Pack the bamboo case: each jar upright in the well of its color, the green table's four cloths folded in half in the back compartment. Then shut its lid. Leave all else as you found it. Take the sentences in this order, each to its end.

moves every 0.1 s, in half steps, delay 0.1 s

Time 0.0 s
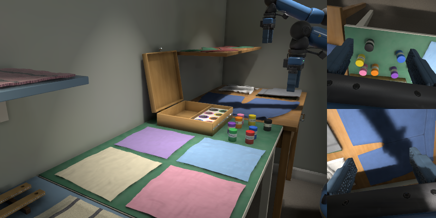C516 R653511632500600500443500418094e728476619 L637555509500600500443500418094e714514515

hold
E490508
E465528
E435553
E414571
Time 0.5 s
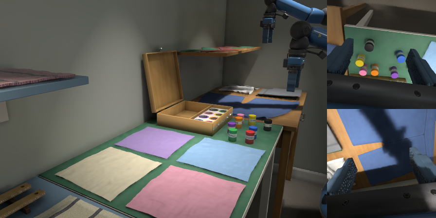C516 R653511632500600500443500418094e728476619 L637555509500600500443500418094e714514515

E412572
E432555
hold
hold
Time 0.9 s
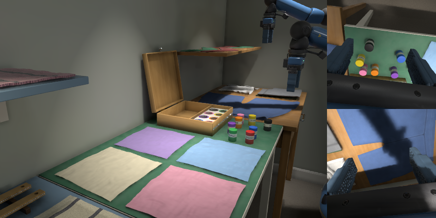C516 R653511632500600500443500418094e728476619 L637555509500600500443500418094e714514515

hold
hold
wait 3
B500501500
B500505500
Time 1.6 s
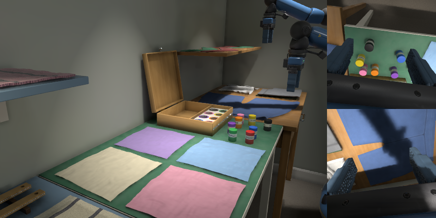C516 R653511632500600500443500418094e728476619 L637555509500600500443500418094e714514515

B500510500
B500516500
B500521500
B500526500
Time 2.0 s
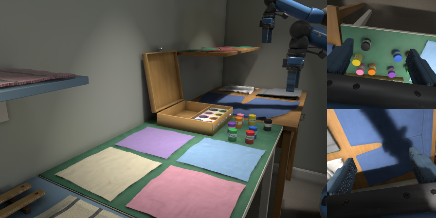C516 R651511628500600500443500418094e726476616 L634555506500600500443500418094e712514512

B500531500
B500535500
B500539499
B500542499
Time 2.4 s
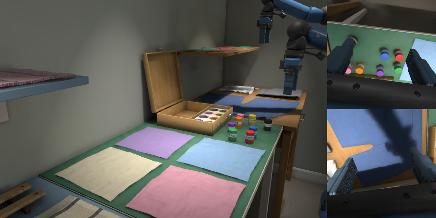C516 R642511616500600500443500418094e719476605 L626555494500600500443500418094e705514501

B500546500
B500548500
B500551500
B500553500
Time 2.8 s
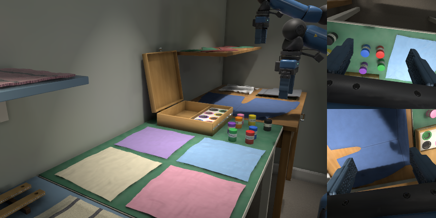C516 R630511599500600500443500418094e707476588 L614555477500600500443500418094e693514485

B500556500
B500556499
B500557499
B500557500
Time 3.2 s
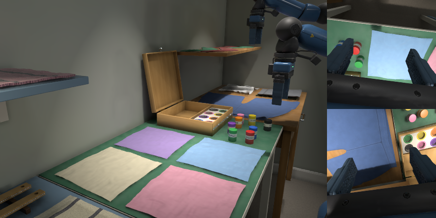C516 R616511579500600500443500418094e693476568 L600555456500600500443500418094e679514465

B500556500
B500555500
B500554499
B500553499
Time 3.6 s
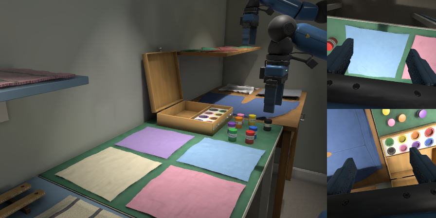C516 R602511558500600500443500418094e679476548 L585555436500600500443500418094e665514444

B500550500
B500547500
B500543500
B500540500
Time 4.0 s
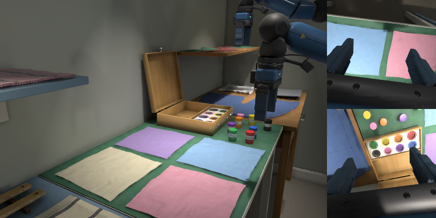C516 R589511540500600500443500418094e666476529 L572556418500600500443500418094e652514426

B500537500
B500532499
B500527500
B500523500
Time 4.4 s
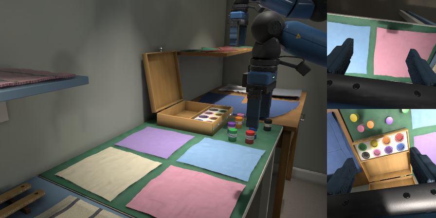C516 R581511528500600500443500418094e657476516 L563556405500600500443500418094e642514412

B500518500
B500513500
B500507500
B501503500
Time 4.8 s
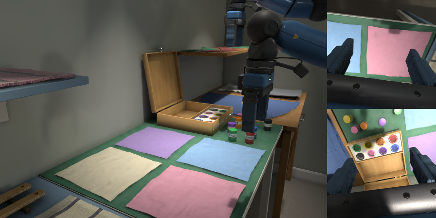C516 R576511521500600500443500418094e652476509 L559556399500600500443500418094e638514405

B504504501
R502500503 B508510502
B513517503
B518523504
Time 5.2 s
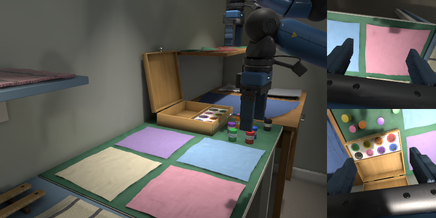C516 R574511521499600500443499418094e649476508 L557555399499600500443499418094e635514404

B523528505
B526533506
B529536506
B530537506
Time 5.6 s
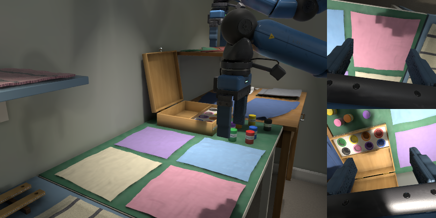C516 R555511513500600500444500417094e633476503 L541556390500600500444500417094e621514399

B531538507
B531539508
B531538507
B529536506
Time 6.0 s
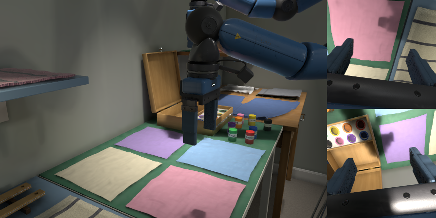C516 R533511504500600500446500416094e611476495 L521555381500600500446500416094e600514390

B527533506
B524530506
B520525505
B515520504
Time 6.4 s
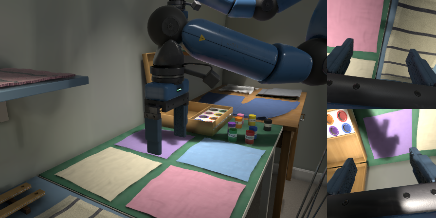C516 R513512495500600500448500415094e591476487 L503556372500600500448500415094e583514383

B511514502
B506507501
hold
hold
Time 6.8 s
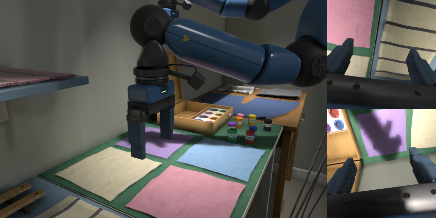C516 R506512491500600500448500414094e583476484 L497556368500600500448500414094e575514379

hold
hold
hold
hold
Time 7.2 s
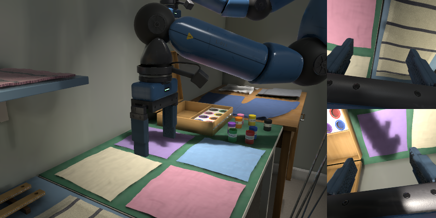C516 R508511492500600500448500414094e583476484 L499555369500600500448500414094e576514380

R497504499 L499504498
R501516502e500516500 L500514500e500516500
R504530502e500534500 L503530501e500534500
R503542501e500544500 L503542501e500542500
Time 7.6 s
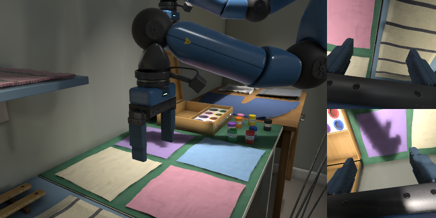C516 R507514492500600500448500414094e583478484 L498558369500600500448500414094e575516379

R500546500e502544499 L500546500e503542501
R499544498e502542499 L500544500e500540500
R499532498e498538501 L500534500e498540501
R500514500e497522499 L500516500e497526499
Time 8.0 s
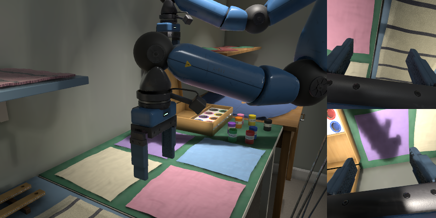C516 R507524492500600500448500414094e583487484 L498568369500600500448500414094e576525380

hold
hold
hold
R502502499
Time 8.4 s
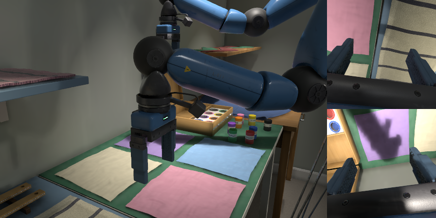C516 R507525492500600500448500414094e583490484 L498569369500600500448500414094e575528380

hold
R503506501
R509514504500500500496
R519528507
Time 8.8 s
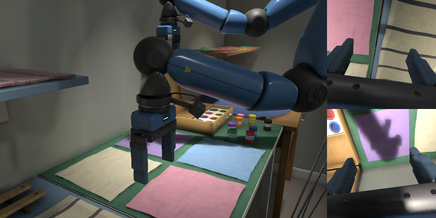C516 R508526492500600500448500414094e583491484 L498569369500600500448500414094e575528380

R526540512500500500492
R535554516
R542564519500500500496
R545568520
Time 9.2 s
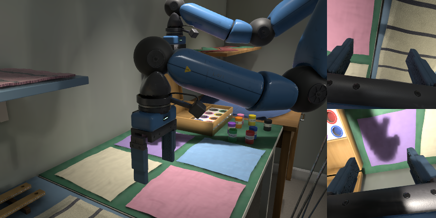C516 R514536495500600500448500414082e589498485 L498569369500600500448500414094e575528380

R546568521500500500497
R548560525
R554552528500500500496
R559542532
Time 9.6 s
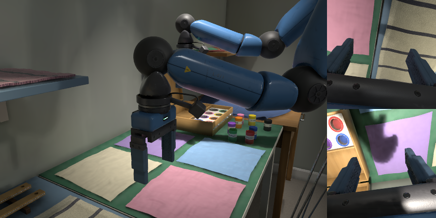C516 R524550500500600500448500414075e600509486 L498569369500600500448500414094e575528380

R563532539500500500496
R567524541
R570522542500500500496
R570522542
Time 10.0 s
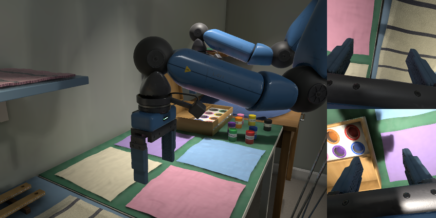C516 R539557509499600500448499414067e612518488 L498569369500600500448500414094e575528380

R569522545501500497497
R569522545
R568520543500500500496
R570520542
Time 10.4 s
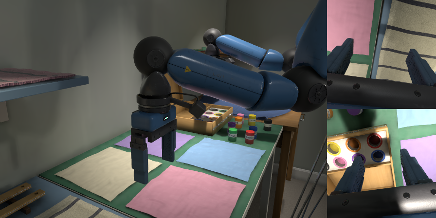C516 R554562519500600500448500414060e624524490 L498569369500600500448500414094e575528380

R570522542500500500497
R561520538
R550516533
R538510524
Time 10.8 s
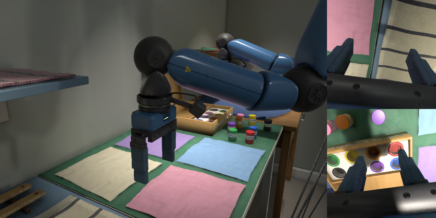C516 R568567527499600499448499414057e635528490 L498569369500600500448500414094e575528380

R523506514
R511504507
hold
hold
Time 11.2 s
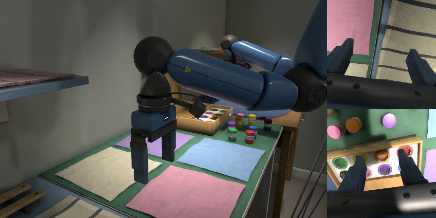C516 R573568530500600500448499414057e639529489 L498569369500600500448500414094e575528380

R506500491
R516502483502500499497
R532506471
R544508457
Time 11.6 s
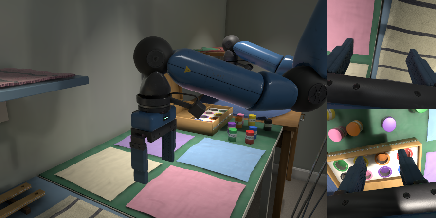C516 R575568528500600500448500414057e640530488 L498569369500600500448500414094e575528380

R554510446
R563512441500500500497
R564514440
R561514439
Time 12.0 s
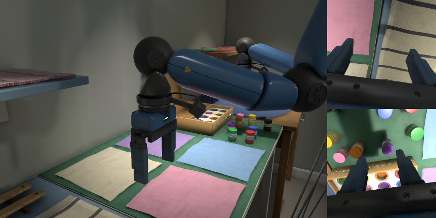C516 R588571516500600501448501414051e653533479 L498569369500600500448500414094e575528380

R557512447
R547510455
R534508468
R521504480499500498497
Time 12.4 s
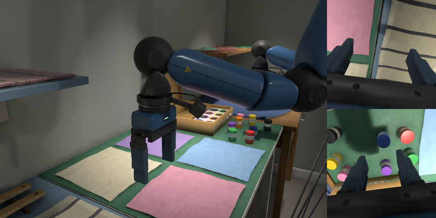C516 R599573505500600501448501414051e669532471 L498569369500600500448500414094e575528380

hold
R502500499
hold
hold
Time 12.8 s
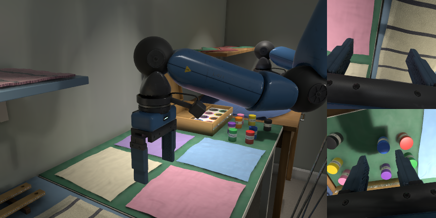C516 R601574503501600500448501414048e672532470 L498569369500600500448500414094e575528380

hold
hold
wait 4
R500506500
R498514501
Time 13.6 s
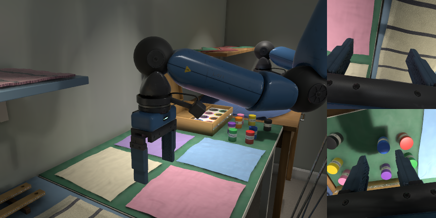C516 R601574503501600500448501414048e672532470 L498569369500600500448500414094e575528380

R495528503
R491540505
R489548505499500503500
R489552505
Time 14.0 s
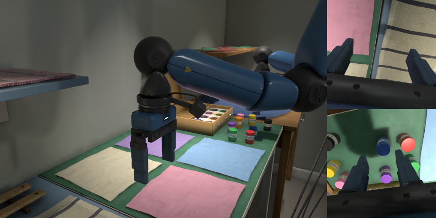C516 R600580504501600500448501414048e671532470 L498569369500600500448500414094e575528380

R491552505
R495550503
R497546499
R497542499
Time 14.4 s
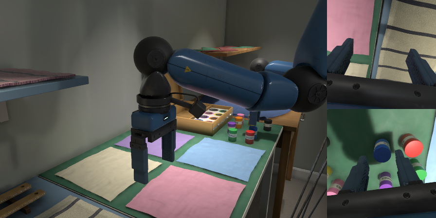C516 R598592505500600500448500414048e671532471 L498569369500600500448500414094e575528380

R500536500
R501530502
R500520500
R500510500
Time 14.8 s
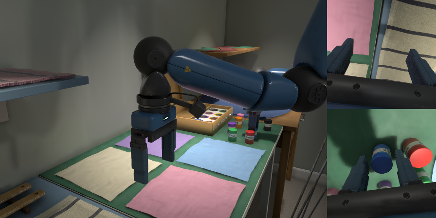C516 R598600505500600500448500414048e670532471 L498569369500600500448500414094e575528380

R502504499
hold
hold
R500500500
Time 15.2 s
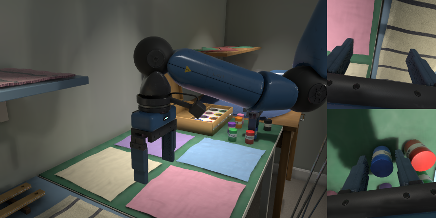C516 R598602505500600500448500414048e670532471 L498569369500600500448500414094e575528380

R500500500500500500497
hold
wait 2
R500500500500500500497
hold
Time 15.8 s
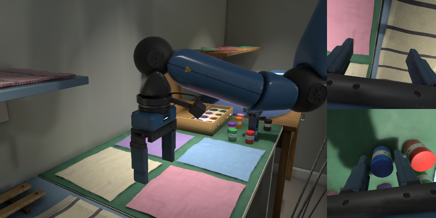C516 R598602505500600500448500414042e670532471 L498569369500600500448500414094e575528380

R500500500500500500497
hold
R500498500500500500497
hold
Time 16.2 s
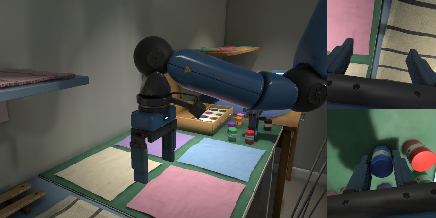C516 R598602505500600500448500414036e670532471 L498569369500600500448500414094e575528380

R500500500500500500497
hold
R500500500500500500497
hold
hold
R500500500500500500497
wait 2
R500492500
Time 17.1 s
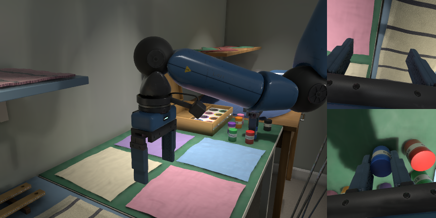C516 R598602505500600500448500414033e670532471 L498569369500600500448500414094e575528380

R500482500
R502468499
R500454500
R495444503
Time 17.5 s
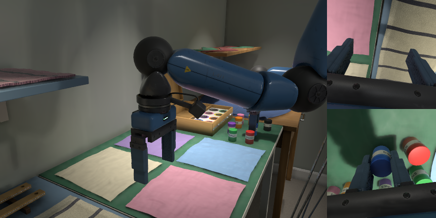C516 R598596505500600500448500414033e670532471 L498569369500600500448500414094e575528380

R488438507
R475440513
R462448518
R447460525
